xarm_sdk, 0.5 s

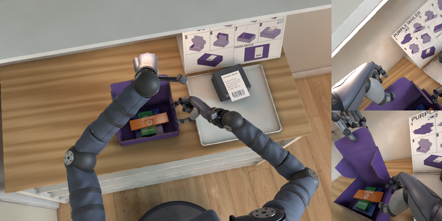R 534 -112 887, 2 82 -57, 100 -2 0, 29, tips 15 17 124, 15 77 125, 6 44 74, -10 40 66, -21 39 60. L 638 -42 1066, 8 0 -100, -98 19 -8, 29, tips 15 -16 125, 15 -77 125, 7 -44 74, -10 -40 66, -21 -39 60. Base. Camera 152 39 2115, 31 -9 -95, -25 -97 1
right.set_servo_cartesian([533.6, -112.1, 887.4, -179.7, -54.9, 88.5])
right.set_gripper_position(252)
right.move_thumb(14.9, 16.9, 123.9)
right.move_index(15.4, 77.1, 125.0)
right.move_middle(5.7, 43.7, 74.4)
right.move_ring(-9.9, 40.3, 65.9)
right.move_little(-21.4, 39.0, 59.7)
left.set_servo_cartesian([638.2, -42.1, 1065.5, -175.5, 0.9, -101.1])
left.set_gripper_position(258)
left.move_thumb(15.0, -16.4, 124.6)
left.move_index(15.2, -77.2, 125.2)
left.move_middle(6.6, -43.9, 74.3)
left.move_ring(-9.6, -40.2, 66.1)
left.move_little(-21.0, -38.8, 59.8)
base.move(0.0, 0.0, 0.0)

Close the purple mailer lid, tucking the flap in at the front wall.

right.set_servo_cartesian([533.4, -112.2, 870.8, -179.7, -54.9, 88.6])
right.set_gripper_position(258)
right.move_thumb(15.0, 16.2, 123.9)
right.move_index(15.4, 77.3, 125.0)
right.move_middle(5.7, 43.6, 74.4)
right.move_ring(-10.0, 40.4, 65.1)
right.move_little(-21.0, 38.8, 59.1)
left.set_servo_cartesian([638.5, -42.1, 1028.7, -175.4, 0.8, -101.1])
left.set_gripper_position(262)
left.move_thumb(14.8, -15.8, 124.4)
left.move_index(15.4, -78.0, 125.1)
left.move_middle(6.6, -43.9, 74.5)
left.move_ring(-9.7, -40.0, 65.4)
left.move_little(-20.8, -38.7, 59.8)
base.move(-0.2, 0.0, 0.0)
